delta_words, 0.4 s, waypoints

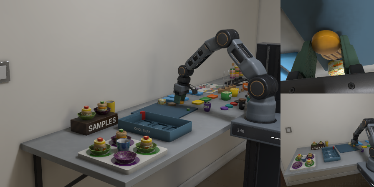R 238 559 2193, -16 98 11, -61 -1 -79, 40. Base. Camera 609, 0 23 97, 100 -1 0

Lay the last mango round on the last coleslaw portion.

R left 74 up 14 away 52 tipaway 0 close 2 B500500500
